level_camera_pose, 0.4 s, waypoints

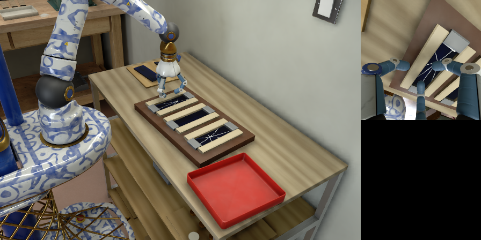R -28 696 1121, -1 100 0, 60 0 -80, 50, tips 0 -33 134, 28 16 134, -28 16 134. Base. Camera 1592, 2 59 80, 100 -3 0
R493674530499600500560500420050t500500500i500500500m500500500 B500500500

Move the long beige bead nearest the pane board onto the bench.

R493682529499600500560500420050
